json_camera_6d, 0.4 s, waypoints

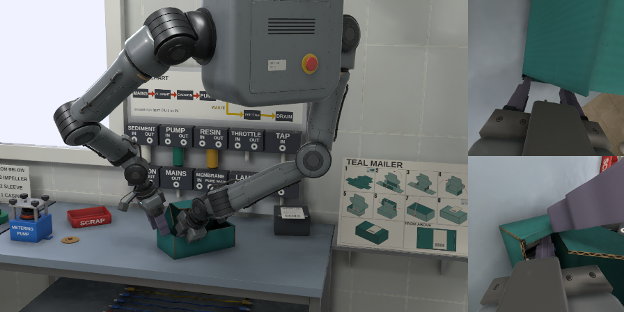R -173 269 1907, -44 58 68, -45 -80 39, 0. L -231 225 1882, 29 87 39, 51 21 -84, 60. Base. Camera 731, 1 -97 -23
{"right": {"position": [-0.173, 0.269, 1.907], "rotation": [-0.775, 0.138, -0.617, -0.453, -0.802, 0.390], "gripper": 0.000}, "left": {"position": [-0.231, 0.225, 1.882], "rotation": [0.811, -0.440, 0.385, 0.509, 0.206, -0.836], "gripper": 0.060}, "base": [0.000, 0.000, 0.000]}

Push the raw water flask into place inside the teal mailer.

{"right": {"position": [-0.163, 0.273, 1.912], "rotation": [-0.774, 0.140, -0.618, -0.458, -0.797, 0.393], "gripper": 0.000}, "left": {"position": [-0.231, 0.232, 1.881], "rotation": [0.814, -0.430, 0.391, 0.509, 0.201, -0.837], "gripper": 0.060}, "base": [0.000, 0.000, 0.000]}
